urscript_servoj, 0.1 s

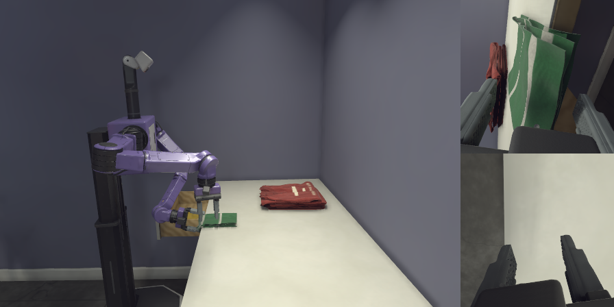R joints 86 99 84 117 -65 -97 -49, 376 -463 984, 0 0 -100, 99 12 0, 51. L joints 49 -12 44 79 -152 -126 84, 347 -102 799, 96 -14 -23, -22 3 -97, 85. Torso joints 836. Base. Camera 343 -1547 1456, 11 97 -21, 99 -12 -3
servoj([1.5048, 1.7283, 1.4584, 2.0381, -1.1294, -1.6907, -0.8609]) # right
rq_move(118) # right
servoj([0.8558, -0.2153, 0.7608, 1.3768, -2.6557, -2.1990, 1.4680]) # left
rq_move(24) # left
set_torso([0.836])
set_base([0.000, 0.000, 0.0000])

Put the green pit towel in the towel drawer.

servoj([0.8797, -0.1973, 0.7836, 1.4290, -2.6433, -2.2261, 1.4603]) # left
rq_move(43) # left
set_base([0.000, 0.000, -0.0001])
